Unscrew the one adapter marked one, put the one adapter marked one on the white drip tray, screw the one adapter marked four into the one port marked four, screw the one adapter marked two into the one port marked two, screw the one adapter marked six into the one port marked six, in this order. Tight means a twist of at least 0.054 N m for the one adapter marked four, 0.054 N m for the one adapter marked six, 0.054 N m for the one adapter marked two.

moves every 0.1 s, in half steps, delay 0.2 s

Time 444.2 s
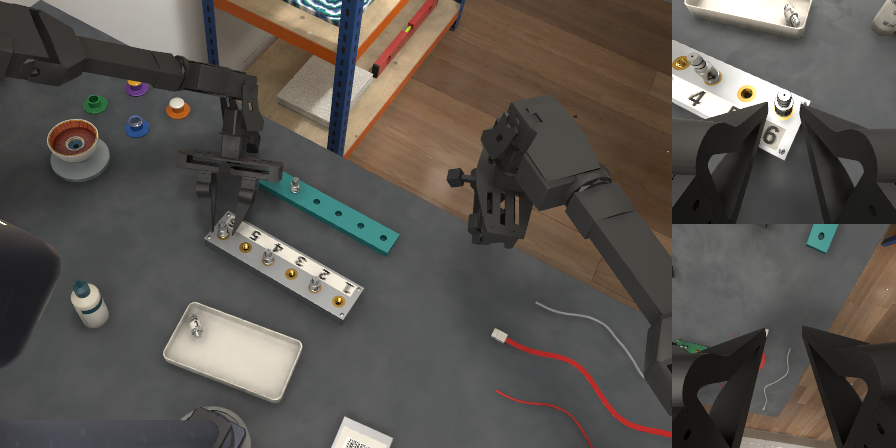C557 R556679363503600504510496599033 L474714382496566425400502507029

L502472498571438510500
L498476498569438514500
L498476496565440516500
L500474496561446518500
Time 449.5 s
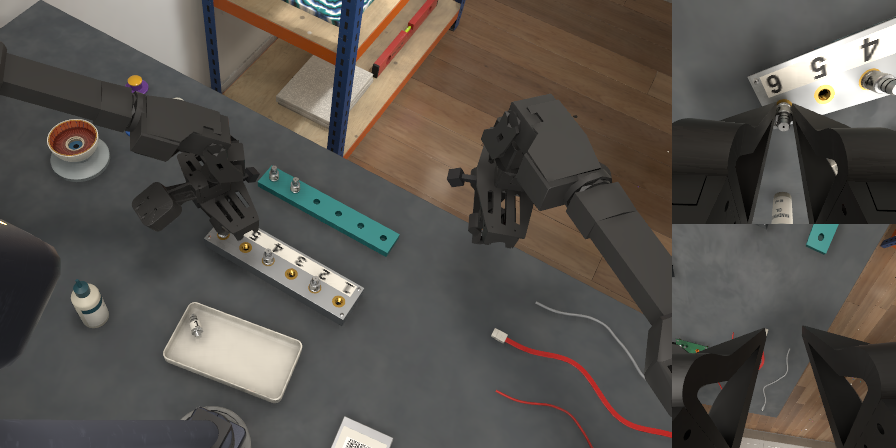C557 R556679363503600504510495599033 L472714381498600493558495419014

hold
L508488502502456500512
L508488502502410502500
L508490502502370506500
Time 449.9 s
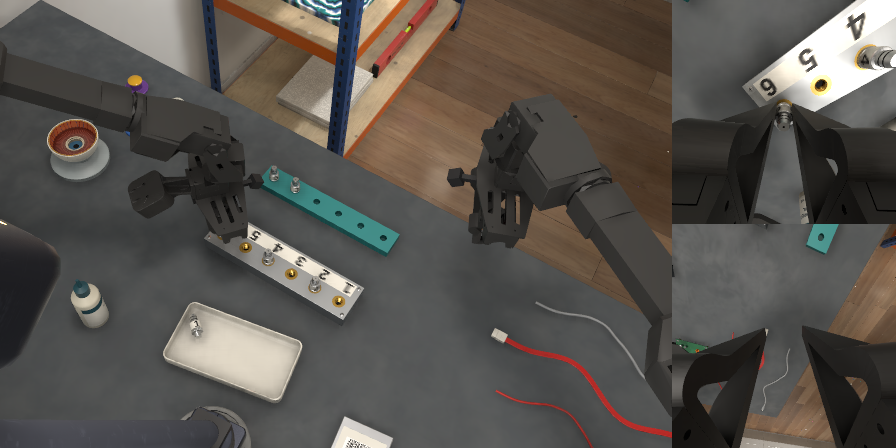C557 R556679363503600504510495599033 L472714381498600493545495411014

L508488500502358506500
L508488500502354506500
L508488500502354506500
L508488500502354506500
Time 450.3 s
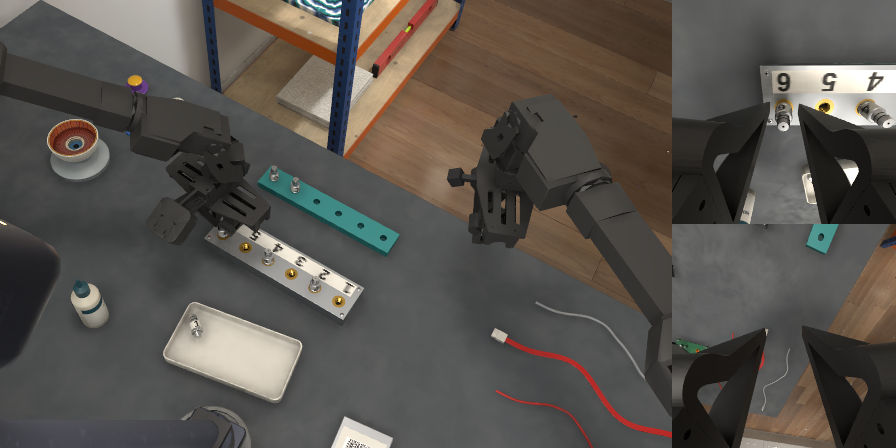C557 R556679363503600504510495599033 L472714381498600493591499459026

L508488500502354506500
L508488500502354506500
L508488500502354506500
L508490500502354506500
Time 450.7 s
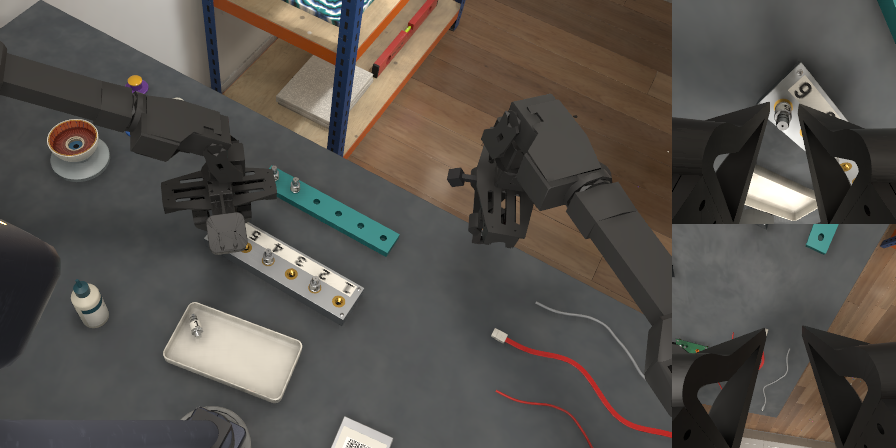C557 R556679363503600504510495599033 L472714381498600493595504529026

L508488500502352506500
L506488500500352506500
L506488500500352506500
L506488500502354506500
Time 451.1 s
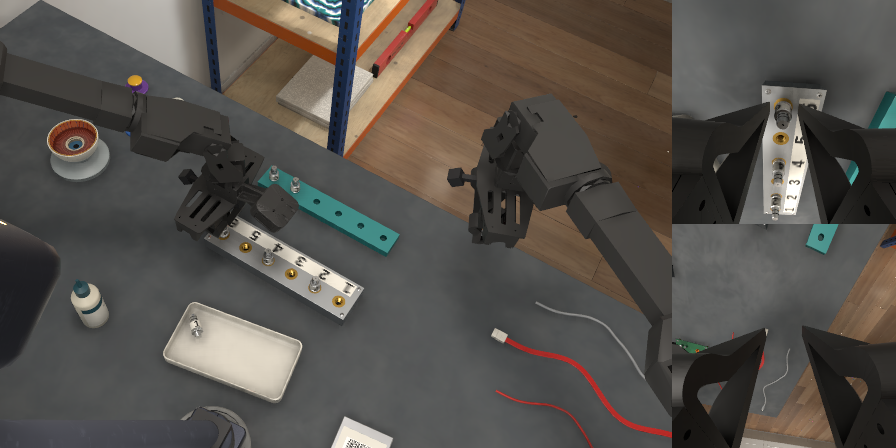C557 R556679363503600504510495599033 L472714381498600493533507594026

L506488502502354506500
L506488502502352506500
L506488500502352506500
L506488500502352506500
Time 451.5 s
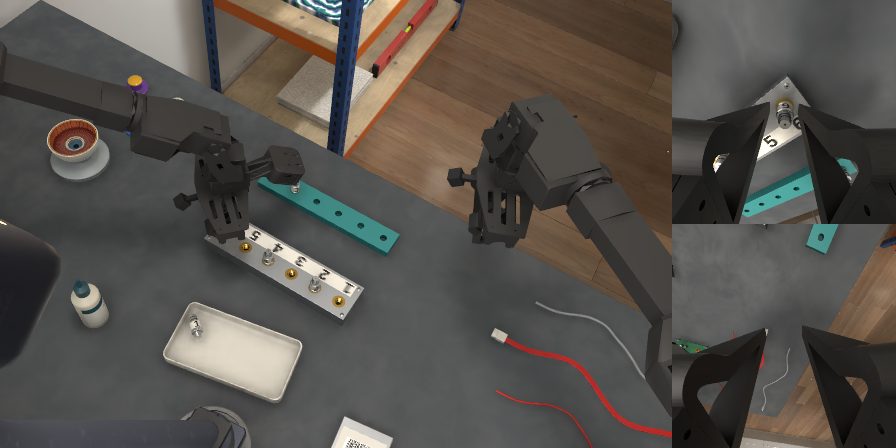C557 R556679363503600504510495599033 L472714381498600493453505588026

L506488500502354506496
L506490500502354506500
L506490500502354506500
L506490500502352506500
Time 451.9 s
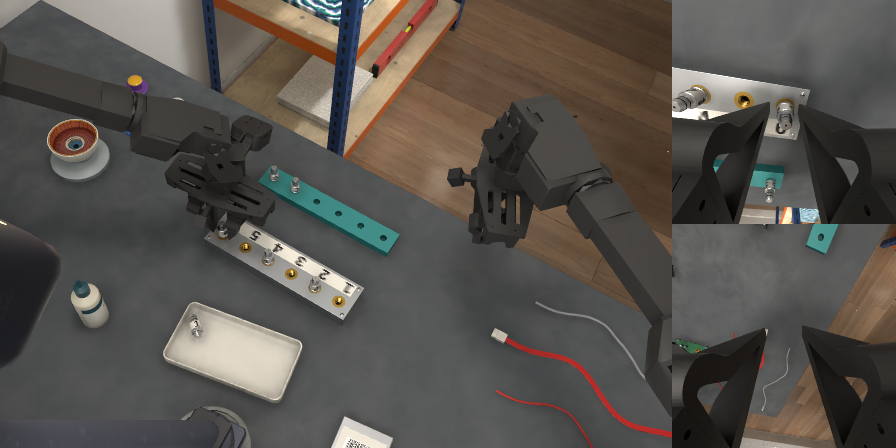C557 R556679363503600505510495599033 L472714381498600493403500525026

L506490500502354506500
L504490500502354506500
L504490500502354506500
L502490500502352508500
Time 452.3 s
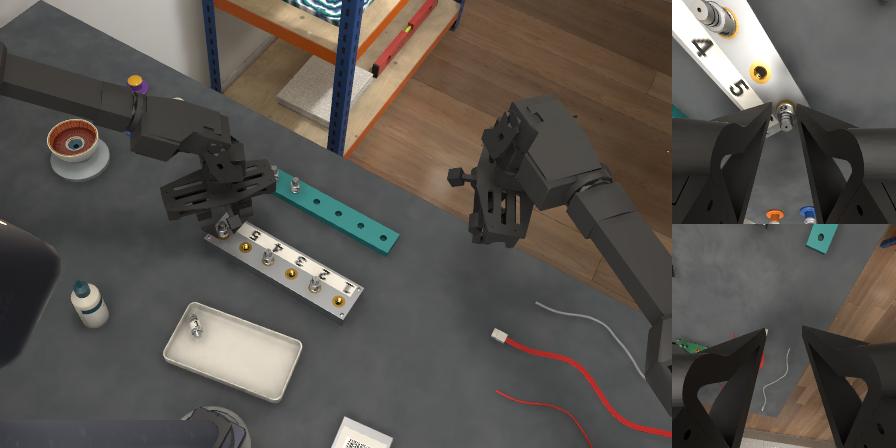C557 R556679363503600505510495599033 L473714381499600493411496454022

L502488500502360506489
L502488500502398504500
L502488502502448500500
L502488500500522496494
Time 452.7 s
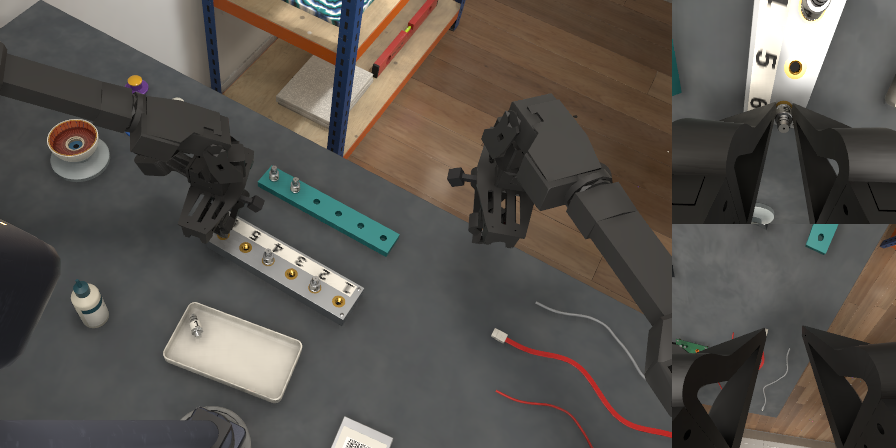C557 R556679363503600505510495599033 L473714381499600493482493402014

L502488500500582492500
L502488502499624488504
L502488502499640488500
L504490502499646486500
